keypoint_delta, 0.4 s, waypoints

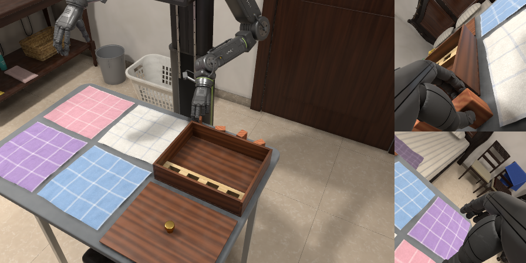R -376 515 989, 0 100 0, -49 0 -87, 81, tips 13 -10 103, 18 89 104, 3 90 105, -11 90 102, -24 88 86. L -3 802 978, -4 97 -25, 17 26 95, 20, tips 13 -23 104, 20 -56 105, 5 -55 105, -8 -33 51, -18 -33 46. Base. Camera 848, 0 66 75, 100 0 0

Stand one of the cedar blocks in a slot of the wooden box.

L500486500498497486503504514t501487497i499506498m500507497r500499497l500499498 B500500500
